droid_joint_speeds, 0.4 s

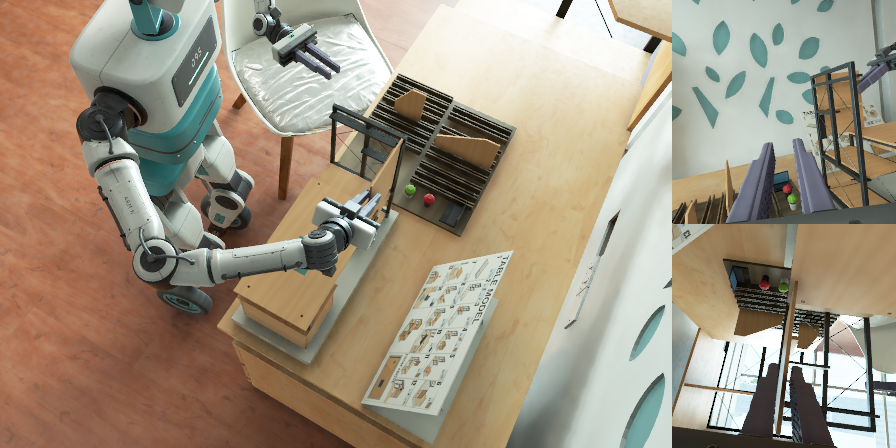R joints 79 47 -73 74 131 -62 -63, 597 -124 342, 18 85 -50, -98 21 0, 14. L joints 12 94 -76 136 83 58 147, 384 248 287, 89 -45 7, -45 -89 0, 22. Torso joints 382. Base. Camera 693 -792 1457, -12 46 -88, 95 31 3

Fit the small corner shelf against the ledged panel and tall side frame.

[0.19, 0.20, 0.01, 0.00, 0.09, -0.30, -0.24, 0.58, 0.00, 0.01, 0.00, 0.00, 0.00, 0.00, 0.01, 0.83, -0.003, 0.000, 0.000, 0.000]
